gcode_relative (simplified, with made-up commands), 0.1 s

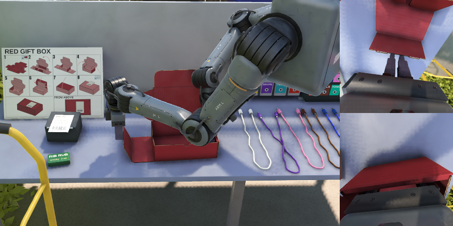R 304 4 15, 0 0 -100, -68 73 0, 80. L 556 234 75, 1 0 -100, -69 73 -1, 12. Base. Camera -311 1116 997, 49 -68 -56, -80 -60 2

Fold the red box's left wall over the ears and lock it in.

T2 G91 G1 X-3.8 Y-3.5 Z-8.9
